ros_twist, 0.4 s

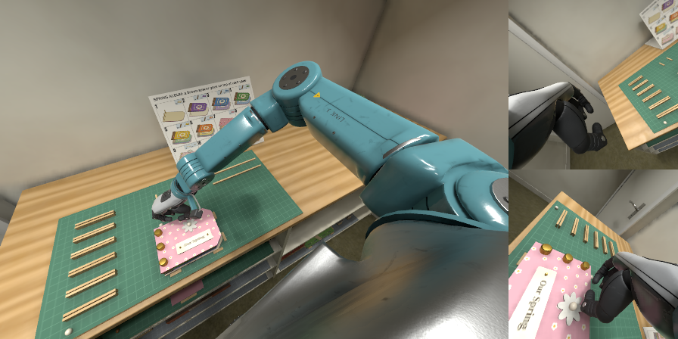R 475 -17 63, 0 -1 -100, 55 84 -1, 7, tips 18 31 107, 18 63 108, 7 44 74. L 362 417 406, 0 0 -100, -100 0 0, 13, tips 17 -27 107, 17 -67 108, 6 -44 74. Base. Head -37 47. Camera 122 -48 570, 54 -41 -73, -60 -80 0

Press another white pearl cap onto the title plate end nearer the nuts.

right_twist: {linear: {x: 0.103, y: 0.107, z: -0.058}, angular: {x: 0.02, y: -0.01, z: 0.37}}
right_gripper: {position: 0.007}
right_thumb: {thumb_x: 0.000, thumb_y: 0.000, thumb_z: 0.000}
right_index: {index_x: 0.000, index_y: 0.000, index_z: 0.000}
right_middle: {middle_x: 0.000, middle_y: 0.000, middle_z: 0.000}
left_twist: {linear: {x: 0.000, y: 0.000, z: 0.000}, angular: {x: 0.00, y: 0.00, z: 0.00}}
left_gripper: {position: 0.013}
left_thumb: {thumb_x: 0.000, thumb_y: 0.000, thumb_z: 0.000}
left_index: {index_x: 0.000, index_y: 0.000, index_z: 0.000}
left_middle: {middle_x: 0.000, middle_y: 0.000, middle_z: 0.000}
cmd_vel: {linear: {x: 0.000, y: 0.000}, angular: {z: 0.000}}
head: {pan: 0.00, tilt: 0.00}
